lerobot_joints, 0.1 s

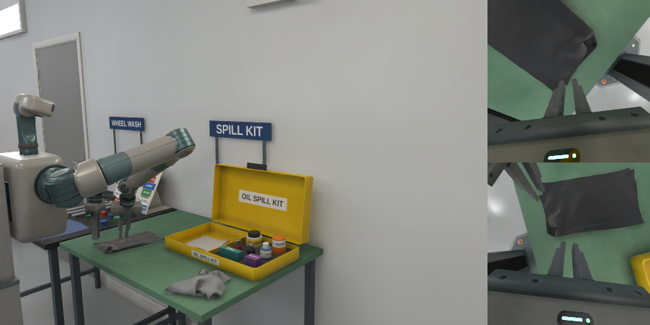R joints 109 18 -126 131 -109 38 54, 423 18 92, 4 34 -94, 91 -40 -11, 16. L joints 73 45 -88 139 78 -93 44, 380 188 58, -6 1 -100, -76 -65 4, 18. Torso joints 732. Base. Camera -503 -1559 697, 73 66 -16, 67 -74 -1
{"right_j1.pos": 109.3, "right_j2.pos": 17.8, "right_j3.pos": -125.6, "right_j4.pos": 131.1, "right_j5.pos": -109.0, "right_j6.pos": 38.4, "right_j7.pos": 53.7, "right_grip.pos": 12, "left_j1.pos": 72.5, "left_j2.pos": 45.4, "left_j3.pos": -87.7, "left_j4.pos": 139.2, "left_j5.pos": 77.8, "left_j6.pos": -93.2, "left_j7.pos": 44.1, "left_grip.pos": 14, "t1.pos": 732.3, "forward.pos": 0.0, "left.pos": 0.0, "turn_left.pos": 0.0}

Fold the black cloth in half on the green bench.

{"right_j1.pos": 107.4, "right_j2.pos": 16.9, "right_j3.pos": -124.6, "right_j4.pos": 132.1, "right_j5.pos": -113.5, "right_j6.pos": 39.3, "right_j7.pos": 55.6, "right_grip.pos": 12, "left_j1.pos": 72.8, "left_j2.pos": 45.5, "left_j3.pos": -88.4, "left_j4.pos": 139.9, "left_j5.pos": 77.0, "left_j6.pos": -93.2, "left_j7.pos": 37.3, "left_grip.pos": 14, "t1.pos": 732.3, "forward.pos": 0.0, "left.pos": 0.0, "turn_left.pos": 0.0}
